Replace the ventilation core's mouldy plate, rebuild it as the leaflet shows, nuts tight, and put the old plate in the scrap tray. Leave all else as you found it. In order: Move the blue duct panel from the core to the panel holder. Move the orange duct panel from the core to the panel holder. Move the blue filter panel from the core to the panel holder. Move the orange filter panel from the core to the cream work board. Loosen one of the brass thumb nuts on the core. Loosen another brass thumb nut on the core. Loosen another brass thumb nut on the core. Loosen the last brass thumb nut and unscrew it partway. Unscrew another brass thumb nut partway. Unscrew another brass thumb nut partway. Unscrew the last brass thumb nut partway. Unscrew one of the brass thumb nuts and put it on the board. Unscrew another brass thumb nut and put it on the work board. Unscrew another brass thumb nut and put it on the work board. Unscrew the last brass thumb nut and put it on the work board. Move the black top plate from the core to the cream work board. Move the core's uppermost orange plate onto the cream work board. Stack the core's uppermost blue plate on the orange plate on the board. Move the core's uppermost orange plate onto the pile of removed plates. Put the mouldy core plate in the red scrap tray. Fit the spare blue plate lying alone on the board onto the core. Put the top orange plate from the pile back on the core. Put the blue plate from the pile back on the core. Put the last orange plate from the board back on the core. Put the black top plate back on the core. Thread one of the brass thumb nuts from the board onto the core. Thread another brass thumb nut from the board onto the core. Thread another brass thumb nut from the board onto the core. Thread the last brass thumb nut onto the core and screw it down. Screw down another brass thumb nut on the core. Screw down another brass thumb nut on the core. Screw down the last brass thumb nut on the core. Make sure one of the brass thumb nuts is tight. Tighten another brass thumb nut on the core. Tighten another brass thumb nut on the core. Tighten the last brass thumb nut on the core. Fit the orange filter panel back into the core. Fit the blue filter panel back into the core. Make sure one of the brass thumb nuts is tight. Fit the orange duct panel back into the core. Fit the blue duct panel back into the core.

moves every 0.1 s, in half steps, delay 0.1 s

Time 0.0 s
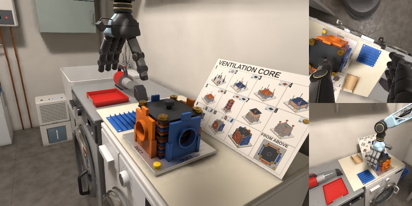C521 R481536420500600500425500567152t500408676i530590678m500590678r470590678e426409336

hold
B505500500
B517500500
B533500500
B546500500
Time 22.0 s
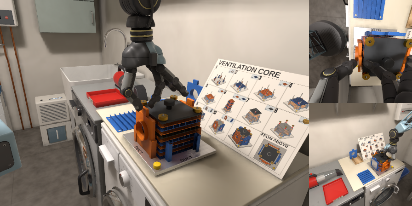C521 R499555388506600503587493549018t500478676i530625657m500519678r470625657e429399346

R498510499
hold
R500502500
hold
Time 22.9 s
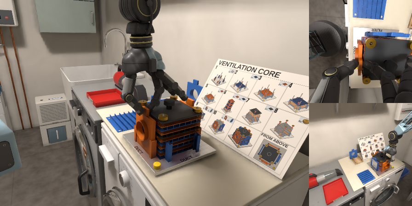C521 R499557389506600503587493549010t500483676i530625657m500516678r470625657e431400348

Rt500499500m500496500
Rt500503499i500499500m500494498r500499501
Rt500511495i500496503m500482492r500494505
Rt500520491i500493506m500471485r500493506
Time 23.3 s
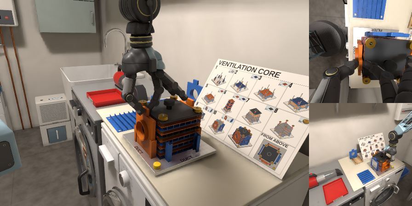C521 R499557389506600503587493549007t500484676i530623658m500514678r470624657e430400348

Rt500522489i500492506m500469483r500492506
Ri500492506m500469483r500492506
Ri500492506r500492506
R500490500i500492505r500492505
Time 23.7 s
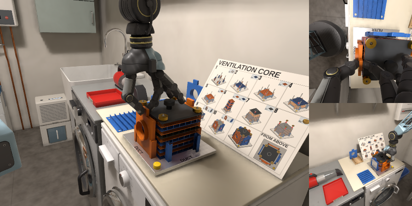C521 R499558388506600503587493549003t500486675i530614665m500513677r470615665e431400348

R500472500i500492505r500492505
R500450500i500492505r500492505
R500432500i500492505r500492505
R500418500i500492505r500492505
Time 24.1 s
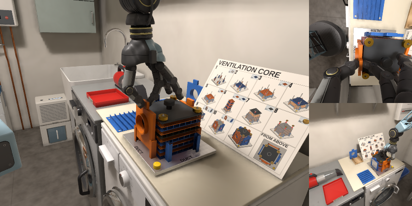C521 R499550389506600503587493549003t500486675i530605671m500513677r470605671e427399345

R500408500i500492504r500493504
R500408500
R500414500
R502426501i500498501
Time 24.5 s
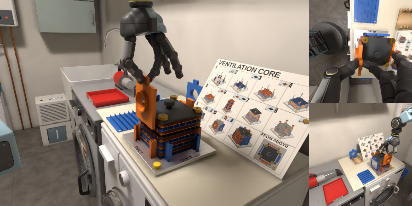C521 R499531388507600503587493549003t500486675i530596676m500513677r470597676e415396337

R501438503499496502500
R499450509499488502500
R500462523500474500500
R500472544500460500500
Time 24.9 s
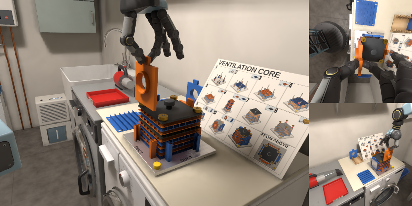C521 R499519390506600504584493554003t500486675i530595676m500513677r470597676e409395333

R502478564499448502500
R504486581499436502500
R509492593500426500500
R514498600502420501500
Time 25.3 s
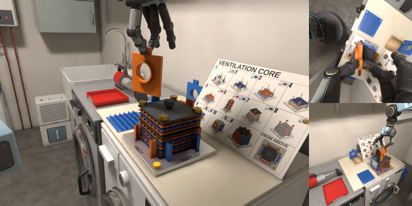C521 R500515405504600505554494584003t500486675i530595676m500513677r470597676e413396337

R519504603502418501500
R527512601502418501500
R533516598502418501500
R543522594503418499500
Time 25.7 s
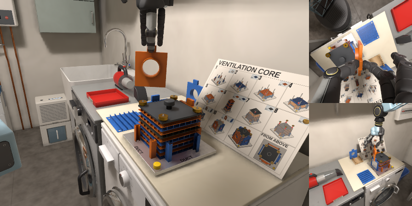C521 R504516426499600506496494600003t500486675i530595676m500513677r470597676e425399349

R547530590503418499500
R553534584503418499500
R560536581503418499500
R565538575503420499500
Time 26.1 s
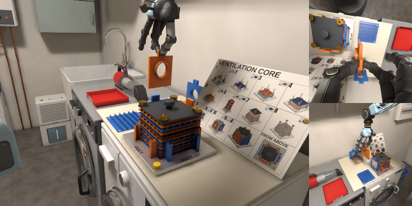C521 R514522446495600505439493579003t500486675i530595676m500513677r470597676e443407362

R568540570503420499500
R574540564501418498500
R576540560501418498500
R577540554503420499500
